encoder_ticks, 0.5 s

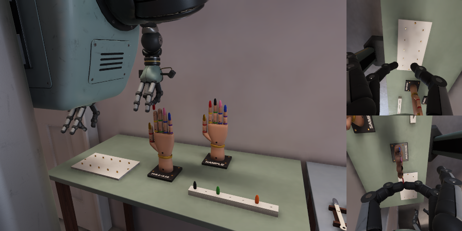R joints 109 5 -110 99 -68 21 4, 448 34 286, -9 0 -100, -100 0 9, 0, tips 0 -9 128, 23 77 145, 0 6 130, -23 81 144. L joints 108 63 -127 133 -69 -8 -25, 366 301 202, 0 0 -100, 100 0 0, 27, tips 0 23 145, 23 -101 131, 0 -21 147, -23 -100 131. Torso joints 844. Base. Camera -251 -394 473, 86 43 -27, 43 -90 -5
3291,2104,794,3176,1274,2289,2096,0,0,-9,128,23,77,145,0,6,130,-23,81,144,3279,2767,604,3556,1262,1961,1764,27,0,23,145,23,-101,131,0,-21,147,-23,-100,131,844,0,0,2048

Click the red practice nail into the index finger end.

3290,2108,793,3181,1275,2287,2096,0,0,4,119,23,77,145,0,-16,114,-23,81,144,3278,2765,604,3556,1262,1961,1765,27,0,23,144,23,-103,129,0,-21,146,-23,-103,128,844,0,0,2048
